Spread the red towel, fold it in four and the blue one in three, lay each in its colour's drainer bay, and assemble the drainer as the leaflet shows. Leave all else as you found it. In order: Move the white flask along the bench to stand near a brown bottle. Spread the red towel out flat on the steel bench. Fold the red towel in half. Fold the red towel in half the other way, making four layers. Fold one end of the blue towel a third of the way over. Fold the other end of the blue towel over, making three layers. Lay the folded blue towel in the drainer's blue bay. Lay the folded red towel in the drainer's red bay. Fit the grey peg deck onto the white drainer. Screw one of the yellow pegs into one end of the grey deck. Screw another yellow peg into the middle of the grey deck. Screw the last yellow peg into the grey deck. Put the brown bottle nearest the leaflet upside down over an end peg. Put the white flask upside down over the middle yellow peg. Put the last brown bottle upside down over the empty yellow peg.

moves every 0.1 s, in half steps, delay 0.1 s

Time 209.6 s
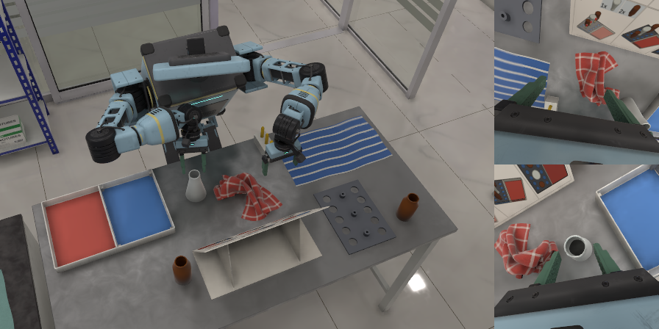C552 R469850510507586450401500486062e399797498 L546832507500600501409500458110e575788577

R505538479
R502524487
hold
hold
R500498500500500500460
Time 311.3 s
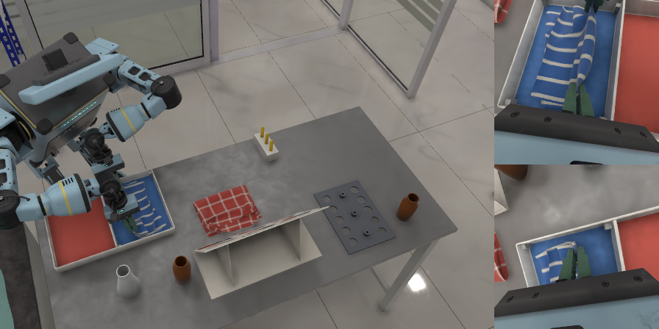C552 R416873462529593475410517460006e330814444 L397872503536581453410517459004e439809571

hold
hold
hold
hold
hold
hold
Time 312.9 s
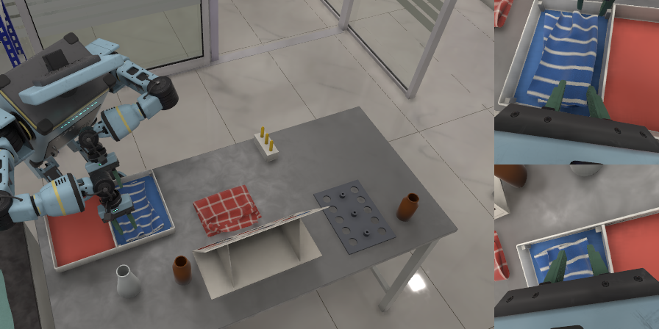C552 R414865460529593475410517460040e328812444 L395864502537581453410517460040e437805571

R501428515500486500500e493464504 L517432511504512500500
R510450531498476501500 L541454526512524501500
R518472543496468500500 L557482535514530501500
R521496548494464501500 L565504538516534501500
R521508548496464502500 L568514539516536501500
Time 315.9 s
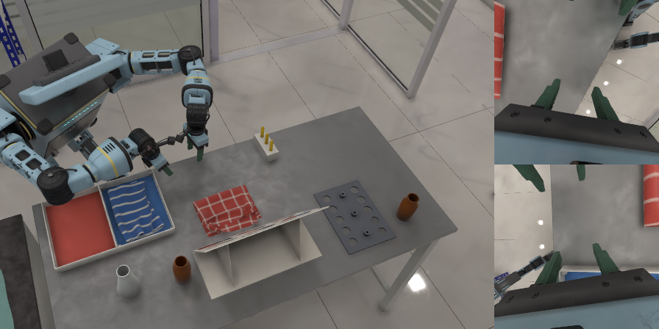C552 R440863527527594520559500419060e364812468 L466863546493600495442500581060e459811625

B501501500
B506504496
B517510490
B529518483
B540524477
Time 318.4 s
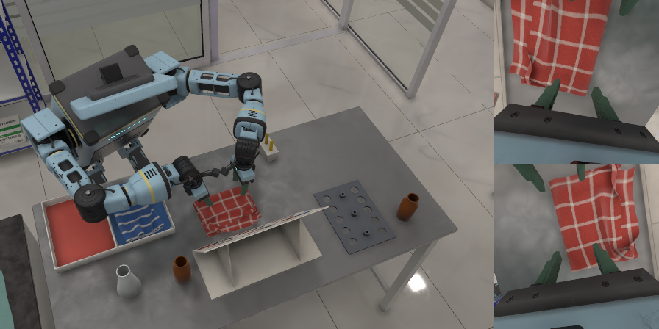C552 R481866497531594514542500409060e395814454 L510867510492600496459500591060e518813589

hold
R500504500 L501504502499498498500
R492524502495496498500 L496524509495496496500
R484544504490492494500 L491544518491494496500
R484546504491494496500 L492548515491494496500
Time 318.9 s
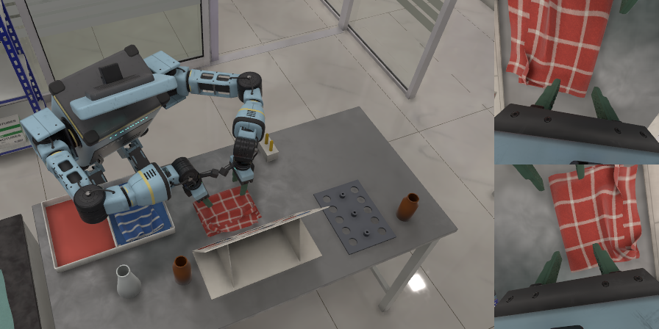C552 R480870497532594512543497410060e395815454 L510870512494600494457503590060e518814591

R490538503495496498500 L496538509
R496534502497498499500 L497532504497498499500
R499530498e500508500 L500528500
R500516500 L500518500
hold
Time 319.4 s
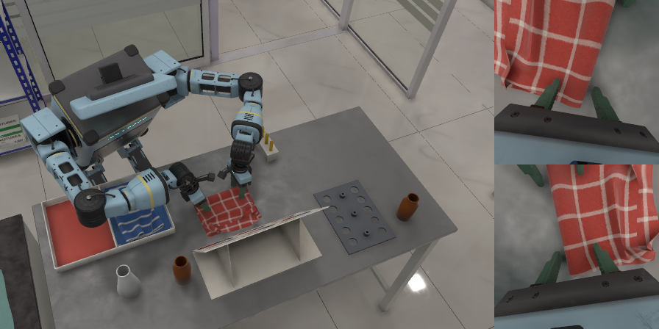C552 R478878498534594510546493411060e394819452 L509878514496599490455507589060e519819596

hold
R505510493498500501486 L503510494500500500485
R509510486498500501470 L507510487500500500470
R511510478 L512510480
R512510476500500500490 L513510477498500501490
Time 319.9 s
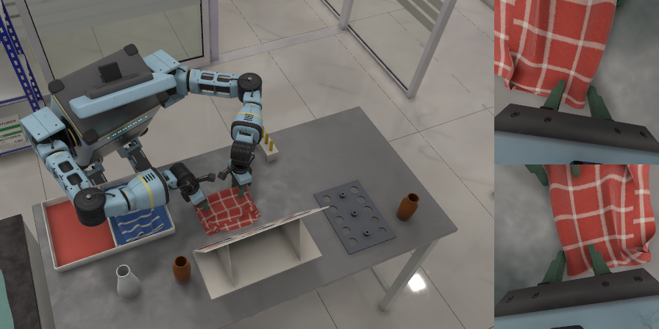C552 R479878497533594510546493411036e394819453 L509879513496599490454507589036e519819594

R509510482500500500490 L509510484500500500490
R509512484500500500490 L509512486500500500490e498498483
R509512484501500502490 L509512484501500502490
R507512483501502502490 L510512485503500501490
R505512488499502503490 L509512491503500501490
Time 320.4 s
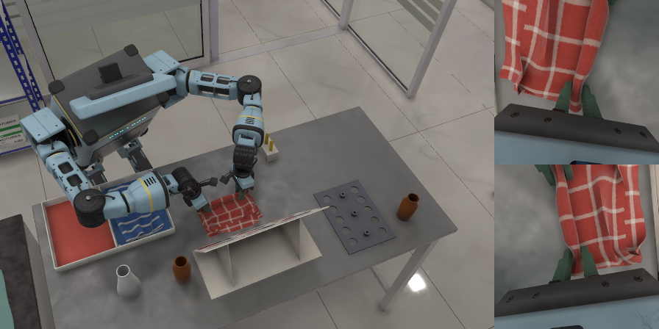C552 R481878492534593510546493411015e394820452 L512879508496599489455508589016e518818591

R501512493499500503493 L505512497503500501493
R500512496501500502494 L504512500501500502493
R500512496 L503514501500500500495
hold
L503516501503500501500
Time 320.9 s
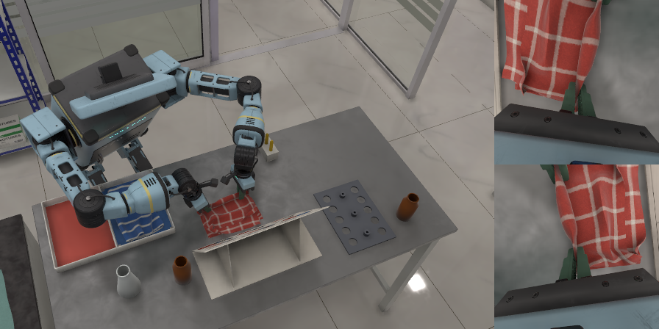C552 R482878492535593510545492411005e394820452 L512878507496599488455509589007e518818589

hold
R498506496500500504490 L502510499
R493470495499502503500 L498476496503502501500
R487428493499506503500e491454496 L494436492503506501500
R484402495498508501500e486438496 L488406490500508500500
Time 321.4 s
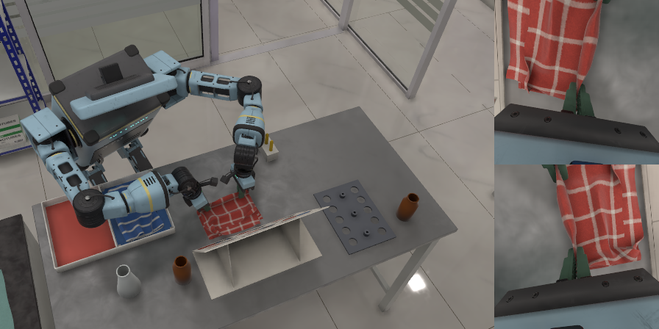C552 R481874491534594509544493411004e393819452 L512874506495599490456507589004e518817589

R483398498500506500500e487442498 L487396489500506500500
R483398498500506500500e484448499 L488398490500506500500
R484400495500508500500e485448501 L489400488500508500490
R481402494498510501500e484446504 L485402485500510500500
R474404493498512501500e481448503 L478404480499512498500
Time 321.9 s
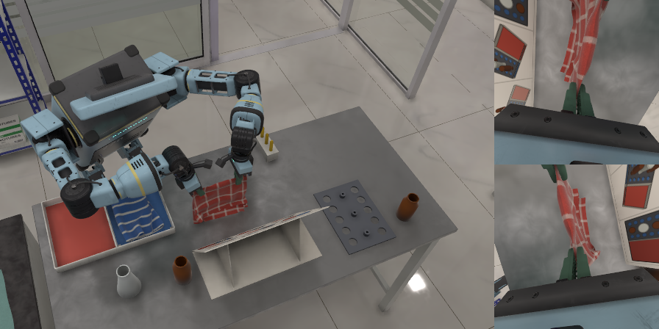C552 R477847490535594506538492408004e389804451 L509847503495599490462508592004e516806585

R461414491498518501500e470450498 L468414469497518499500
R448430487498524501500e458452493 L457428457497526499500
R437454484497530499500 L445454448497532499500
R432474482497534499500 L438474442497534499500
R432490482498536501500 L437490441497534499500e467492438
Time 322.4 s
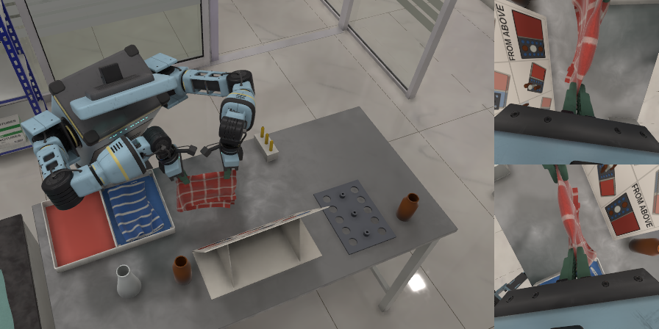C552 R462828486536593495514490402004e377790449 L496828491493599489486510599004e507796570

R434498483498536501500 L436498439497536499500e464492440
R434502483496536502500 L434502440496536500500e463496443
R435500480496534502500 L432502441496536500500e459500440
R436500482496534502500 L432500441496534500500e455502440
R440500484496532502500 L434500444496532500500e453498446
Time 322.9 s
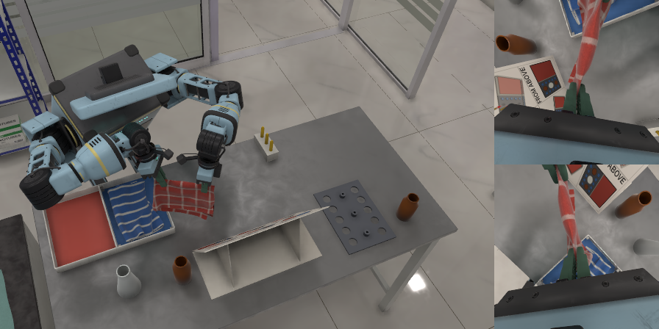C552 R446827482532593483485487402004e367786447 L480828477489599489516512598004e499795557

R463502490498522501500 L459502465497520499500e468498465
R486500496 L487500489e489502488
R500500500 Le501500502
L503500501
hold
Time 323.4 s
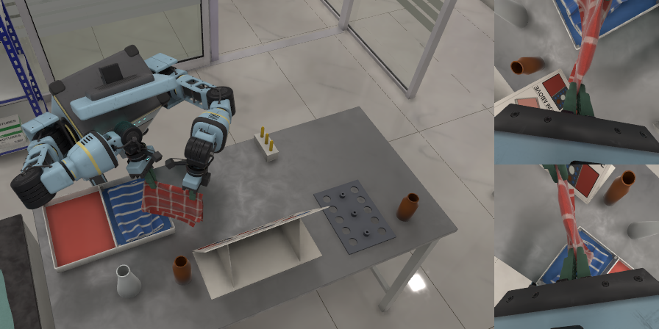C552 R439827480529593478473486405004e361785446 L473828471488599489527514595004e492794550

hold
hold
B498500496
B493501485
L498498501500502500500 B487502470
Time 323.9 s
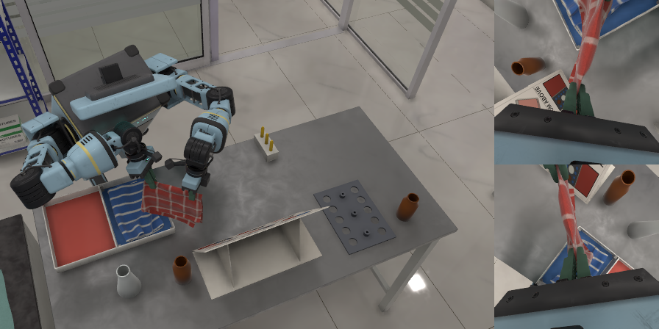C552 R438828480529593478472486405004e361785447 L472828470488599489528514595004e491794549

B481503454
B476505442
B472506434
L501500502 B470506430
B470506429
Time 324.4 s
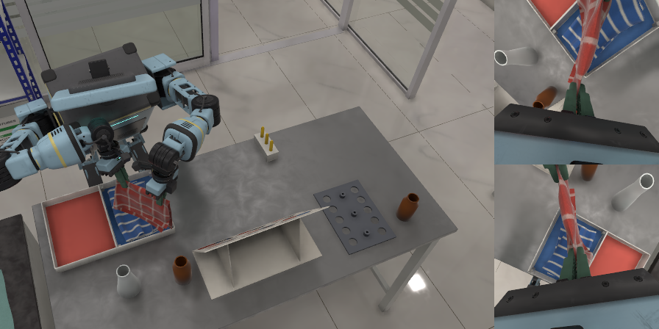C552 R412827480524593473454486412004e333785461 L443828464486599492547514587004e479794539

B472506433
B476505441
B481504452
B486503466
B493501483
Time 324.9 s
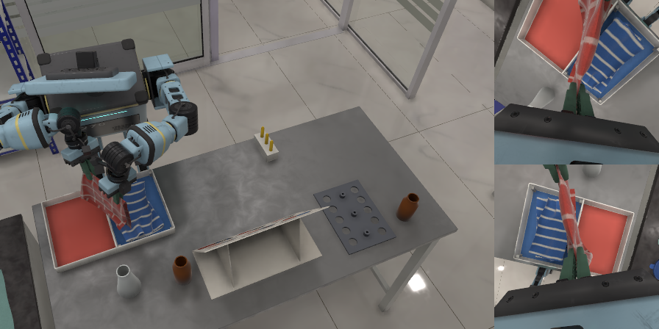C552 R384827487518593468436486425004e301785487 L410828465485599495565514575004e461794529

B500501491
B505501484
B509503468
B513504453
B516505441
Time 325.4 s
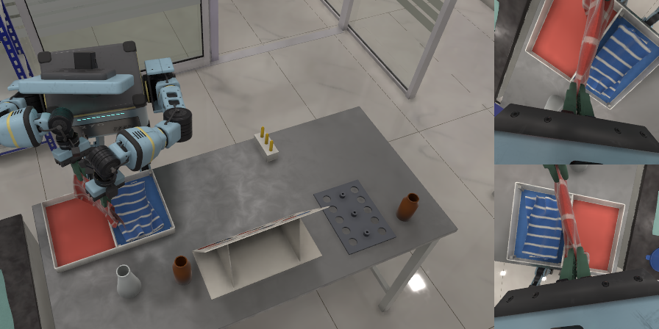C552 R376827485515593466430486430004e293785492 L400828460484599496571514570004e457795522

B519505433
B520505429
B519505430
B518505435
B515505443
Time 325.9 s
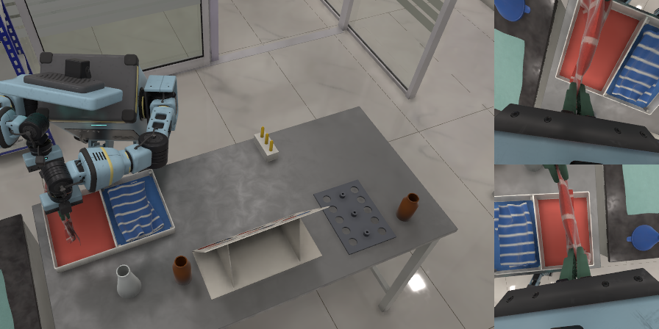C552 R352828477506593464415486450004e274785505 L369828447484599501586513550004e440794494

B512504455
B508502471
B503501488
hold
hold
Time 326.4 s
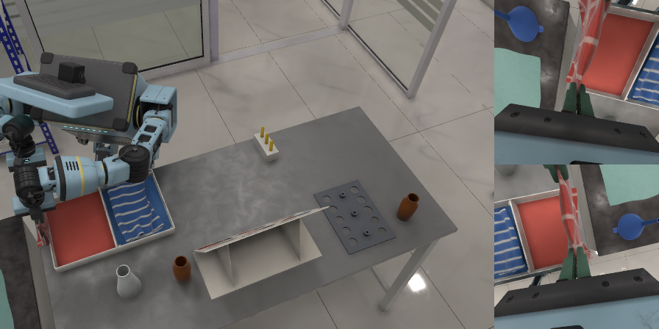C552 R340828475502593463409486460004e265785514 L354828444484599503591513539004e427794479

hold
hold
hold
hold
hold
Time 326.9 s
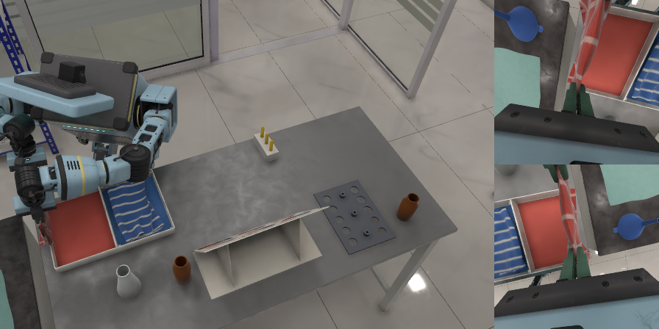C552 R341827476502593463409486460004e265785514 L354828444484599502591514540004e427794480

hold
hold
hold
hold
hold
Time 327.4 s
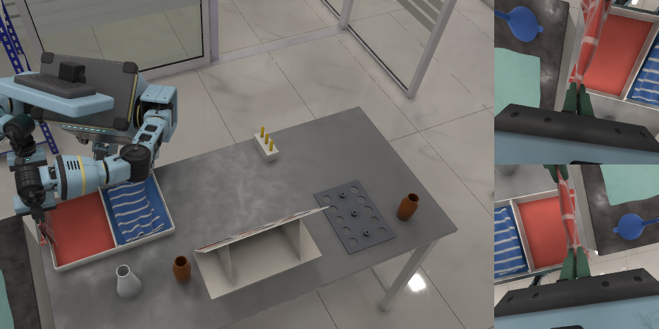C552 R341827476502593463409486460004e265785514 L354828444484599502591514540004e427794480

hold
hold
hold
hold
hold
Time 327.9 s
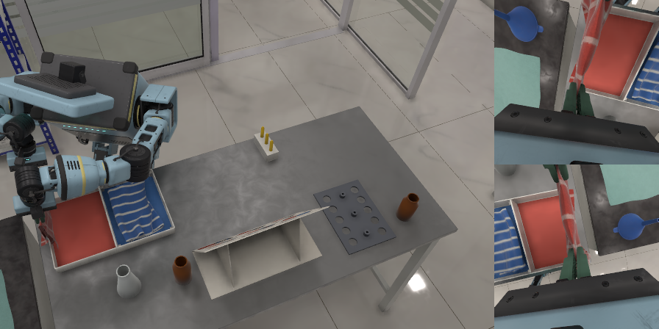C552 R341827476502593463409486460004e265785514 L354828444484599502591514540004e427794480

hold
hold
hold
hold
hold
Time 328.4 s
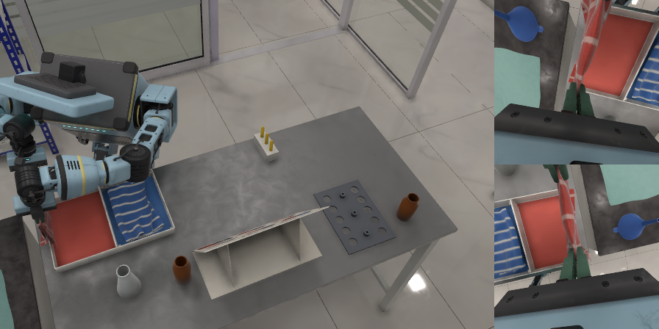C552 R341827476502593463409486460004e265785514 L354828444484599502591514539004e427794480

hold
hold
hold
hold
hold
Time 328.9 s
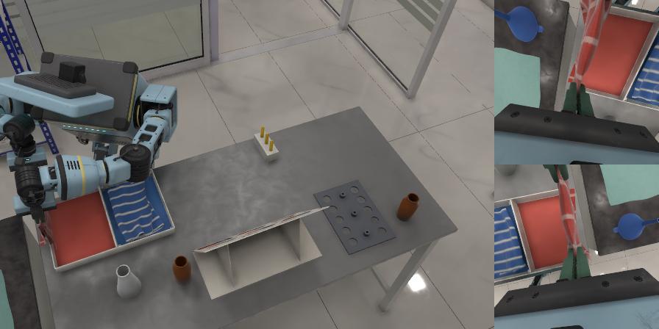C552 R341827476502593463409486460004e265785514 L354828444484599502591514540004e427794480

hold
hold
R521510500 L521508500
R538518500500498500500 L541518501500498500500
R547526500 L550526501
R543532500 L546532501500498500500
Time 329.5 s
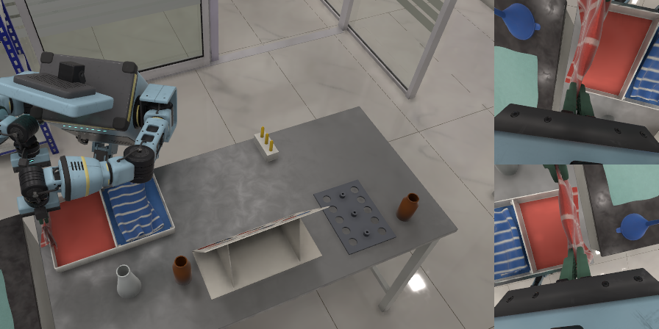C552 R344829476502593463410486460004e268785512 L358830444484599502591514540004e432796479

R529542503 L530542502
R519550506 L521550505e535522497
R524556512500500500500 L524554512500500500500e543522500
R535554515 L535554515
R544554520499500503500e544506477 L543554518499500503500
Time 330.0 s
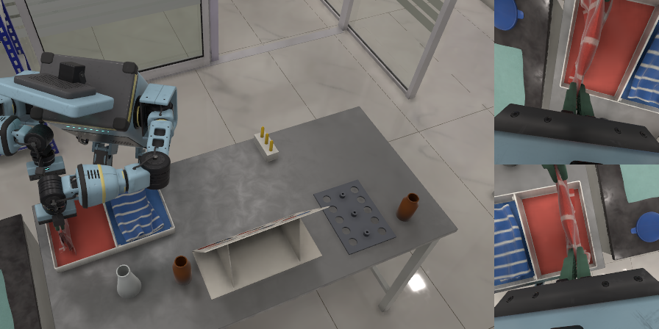C552 R353841477502593463410486459004e275788506 L367841446484599502590514541004e444802478

R544552520 L544552520
R542552519499500503500 L543552520
R539554518 L539554518501500502500
R537556519 L536554517
R536554517500500500500 L535554515499502503500
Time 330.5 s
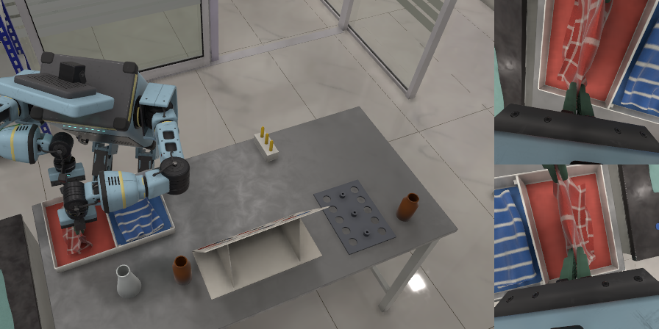C552 R364855482500593463410484459004e288792499 L378856451482598501590516541004e459810479

R533556516499500503500 L535554515e544522515
R533556516 L535556515
R533556516 L533556514
R531552515 L533554514
R520530508 L521532509498500501500
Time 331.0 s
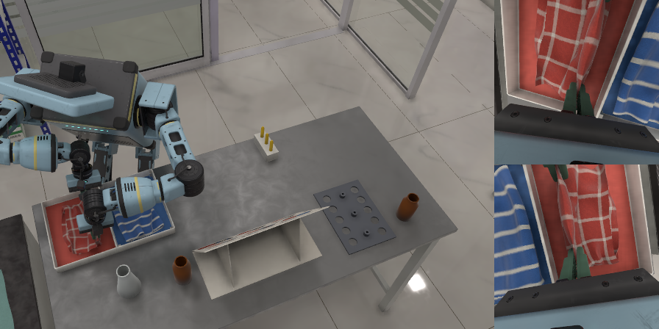C552 R374871486499593462410483459004e300799494 L388871455481598501590517541004e469817483

R506510503
R501502502500500500500
hold
R500502500500500500536 L502502499502500499536
hold
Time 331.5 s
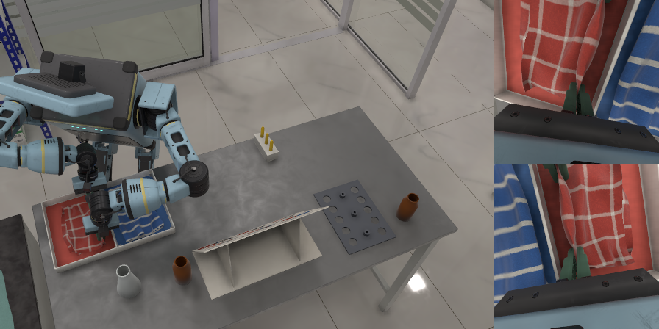C552 R376874488499592462411483459004e304802493 L390875456480598500590518541004e473820484

R500498500 L499500498
L499496498
hold
R499498498 L500496500
R500492500e499490503 L501492502
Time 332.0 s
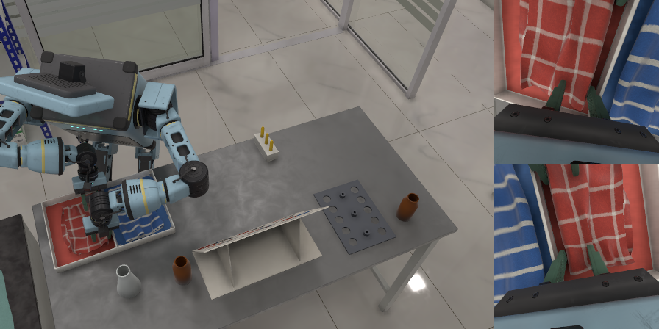C552 R376874488499592462410483459040e304802493 L390874456481598501590517541040e472819484

R504468503e501478506 L504470503
R507442505e501464511 L507444505
R506428503 L506426503e506458506
R501424502 L501424502
R495420498 L495420498
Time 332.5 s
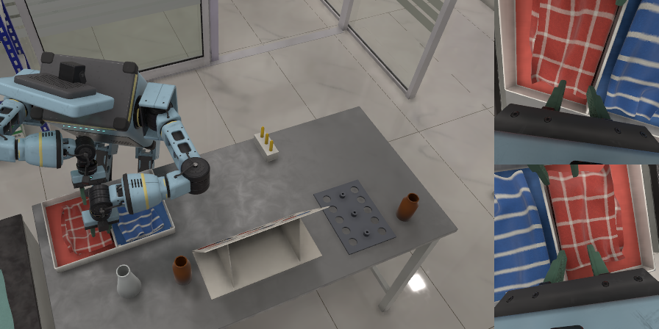C552 R377864488499592462411483459040e304795495 L392864457480598501590518541040e473814485

R488418495 L488418495
R487414493 L486414494
R486420496 L486422496e479456500
R492450498 L492452498e487472500
L497482499
